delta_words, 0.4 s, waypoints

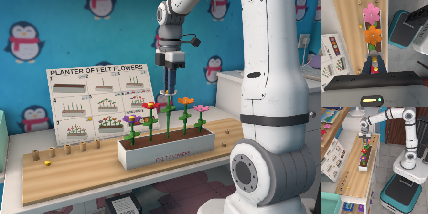R 31 209 828, 0 100 0, 44 0 -90, 17. Base. Camera 454, 0 31 95, 100 -1 0

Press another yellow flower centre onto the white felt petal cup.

R right 0 tipaway 0 open 15 B500500500
